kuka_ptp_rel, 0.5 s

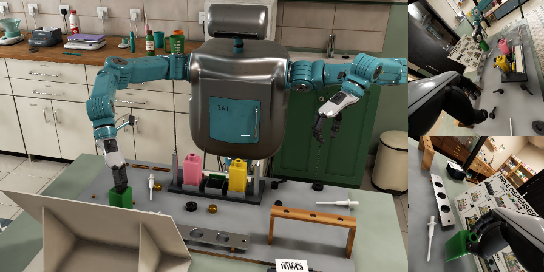R joints 114 32 -110 54 117 -51 -17, 701 -233 150, 0 0 -100, 83 56 0, 19, tips 15 31 124, 24 65 125, 6 64 124. L joints 149 76 -117 107 116 -70 -15, 464 329 255, 0 0 -100, -70 71 0, 34, tips 15 -22 124, 23 -71 125, 6 -71 125. Torso joints 243. Base. Camera 1622 247 834, -86 -21 -46, -24 97 0

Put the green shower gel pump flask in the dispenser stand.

R: PTP_REL {A1 14.86, A2 -14.40, A3 -13.85, A4 16.64, A5 -19.63, A6 0.17, A7 64.42}
R: GRIP(3.8)
L: PTP_REL {A1 0.00, A2 -0.06, A3 0.00, A4 0.01, A5 -0.01, A6 0.02, A7 0.05}
L: GRIP(33.3)
